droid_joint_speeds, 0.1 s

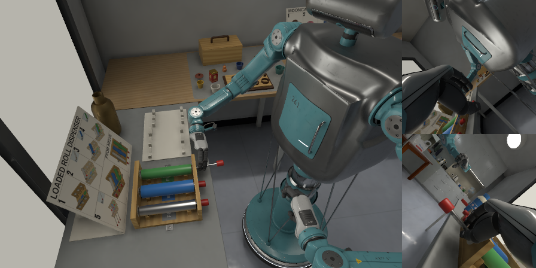R joints 15 32 -24 85 106 -55 -93, 438 -132 830, 23 52 -82, 17 81 57, 7, tips 16 34 125, 22 56 126, 4 57 124. L joints 6 57 -16 109 -50 78 89, 286 199 963, -12 -61 -78, 20 76 -62, 38, tips 15 -21 125, 21 -73 125, 4 -73 125. Torso joints 349. Base. Camera 650 472 1660, -24 -66 -71, -93 37 -4

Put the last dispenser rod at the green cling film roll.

[-0.21, 0.02, 0.05, 0.16, 0.00, 0.10, -0.06, 0.75, -0.001, -0.065, 0.000, 0.001, 0.056, 0.000, 0.000, 0.059, 0.009, 0.01, -0.01, -0.01, -0.01, 0.00, 0.01, 0.00, 0.60, 0.000, 0.000, 0.000, 0.000, 0.000, 0.000, 0.000, 0.000, 0.000, 0.000, 0.000, 0.000, 0.00]
